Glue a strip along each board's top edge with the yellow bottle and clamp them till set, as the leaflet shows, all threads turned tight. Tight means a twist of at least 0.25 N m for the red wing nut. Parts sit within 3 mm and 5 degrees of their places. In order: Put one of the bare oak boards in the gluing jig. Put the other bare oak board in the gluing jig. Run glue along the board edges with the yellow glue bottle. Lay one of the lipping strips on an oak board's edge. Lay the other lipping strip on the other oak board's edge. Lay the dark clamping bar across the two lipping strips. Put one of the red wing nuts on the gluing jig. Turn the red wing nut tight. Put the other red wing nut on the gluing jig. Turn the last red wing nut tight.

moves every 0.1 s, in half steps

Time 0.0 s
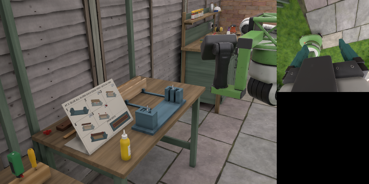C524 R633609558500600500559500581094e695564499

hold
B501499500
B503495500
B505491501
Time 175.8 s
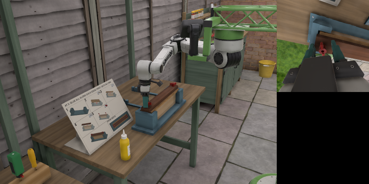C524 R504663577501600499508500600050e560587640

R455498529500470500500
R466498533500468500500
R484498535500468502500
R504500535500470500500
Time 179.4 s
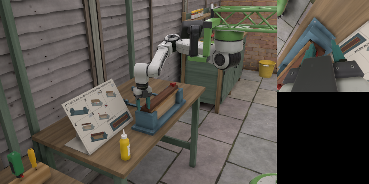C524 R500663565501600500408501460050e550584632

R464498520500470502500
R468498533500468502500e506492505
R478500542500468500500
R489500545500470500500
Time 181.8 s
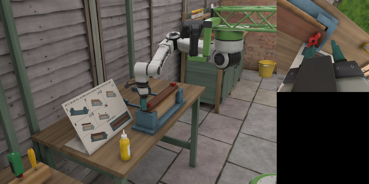C524 R501664569500600500518500402050e553581634

R549500533500468500500
R558500524502470500500
R561500512502470500500
R550500503500472500500
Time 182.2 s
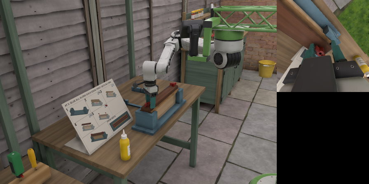C524 R512664575500600500540500408050e561580641

R517500506500482500500e513488507
R485500512
R463498506
R458498496
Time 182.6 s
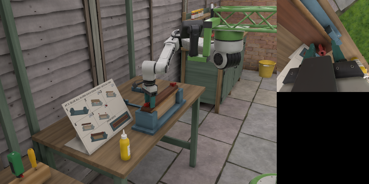C524 R511664576500600500547501412050e562579641

R471500493
hold
hold
R502498500500500500494
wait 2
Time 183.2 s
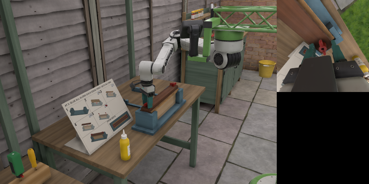C524 R507664575500600500547500412050e559579639

hold
R500500500500500500494
R500500500500500500494
R500500498500500500494
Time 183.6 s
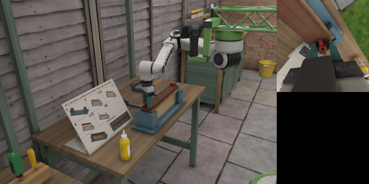C524 R507664575500600500547500412038e559579639

R500498498500500500494
R500498500500500500494
R500500500500500500494
R500500500500500500494
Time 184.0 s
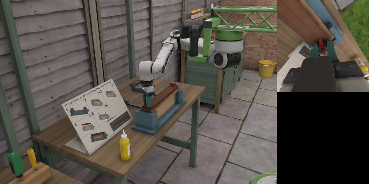C524 R507664575500600500547500412026e559579639

R500500500500500500494
R500500500500500500494
hold
R502498498498500500494
hold
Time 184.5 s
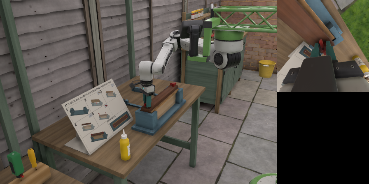C524 R507664576500600500547500412021e559580639

hold
R502500498500542500500
R502500498500584500500e498506500
R502500498500604500500
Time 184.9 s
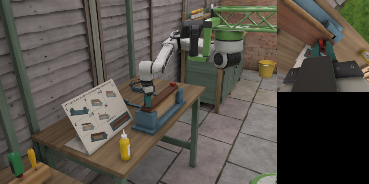C524 R507664576500600500520500402021e559580639

R502500498500606500500e502506502
R502498498500606500500
R502498498500604500500
R502498498500594500500e502506502
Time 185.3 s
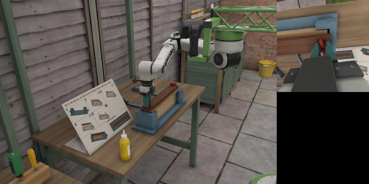C524 R507664576500600500447500415021e560582640

R502498498500582500500
R502498498500574500500
R502498498500574500500e502504502
R502498498500574500500
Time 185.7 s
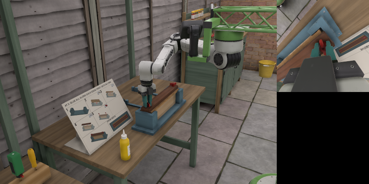C524 R507664576500600500413500451021e560584640

R502498498500574500500
R502498498500574500500e502504502
R502498498500574500500
R500498498500574500500
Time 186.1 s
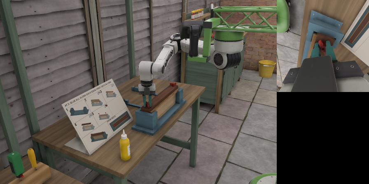C524 R507664575500600500400500508021e560585640

R502498500500574500504e502504502
R502498500500574500500
R502498500500574500500
R504498500500574500500e504508502
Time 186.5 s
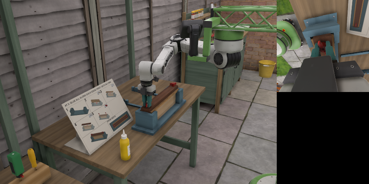C524 R507664575500600500418500558020e560587640

R504498500500574500500
R504498500498574500500e504502502
R504498500498574500500
R504498500500576498500
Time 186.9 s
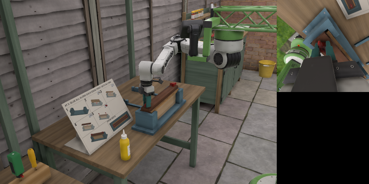C524 R507664575499600500458500591020e561587641

R504498498500576498500
R504498498500576498500e502508504
R504498498498572498500
R504498498498556500500
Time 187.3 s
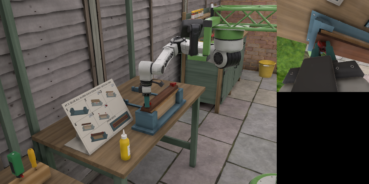C524 R507664575500600500503500600021e561590641

R504498498500540500500
R504498498500530500500e502496502
R504498498498528500500
R504498498498528500500
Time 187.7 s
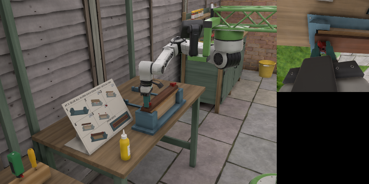C524 R507664576500600500528500596021e561590641

R504498498500528500500
R504498498500530500500
R504498498498530500500
R504498498498530500500
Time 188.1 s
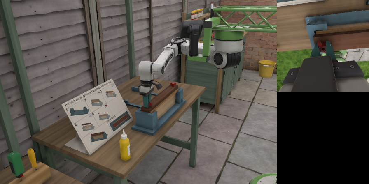C524 R507664576500600500546500589021e561591641

R500498500500494500500
hold
R500498500500492500500
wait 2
R500498500500498500526
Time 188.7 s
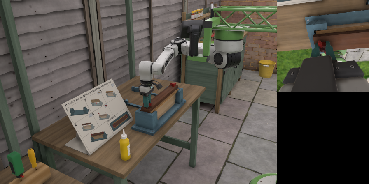C524 R507664576500600500544500590020e561591641

hold
hold
hold
R500500500
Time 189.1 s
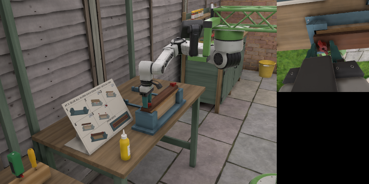C524 R507664576500600500544500590045e561591641

hold
R500492500
R500474500
R500450500500500500514
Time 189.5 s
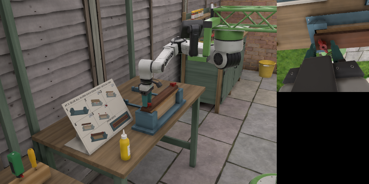C524 R507660576500600500543500590046e561590641

R500426498e504448500
R502410500e508438501
R500402500e506438497
R500412500e506450497
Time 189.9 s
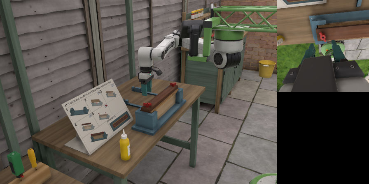C524 R507642576499600500543500590056e563579641

R500432498e506458497
R502456500e504472496
R500480500
hold
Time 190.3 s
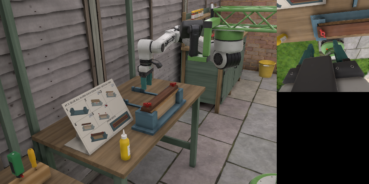C524 R507634576500600500543500590060e564572641

hold
hold
hold
hold
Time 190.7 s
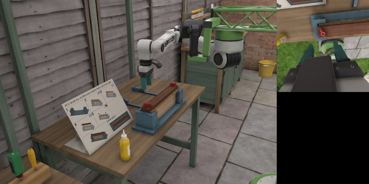C524 R507634576500600500543500590060e563572641

hold
hold
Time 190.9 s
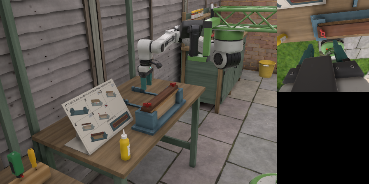C524 R507634576500600500543500590060e563572641

hold
hold
hold
hold
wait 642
done
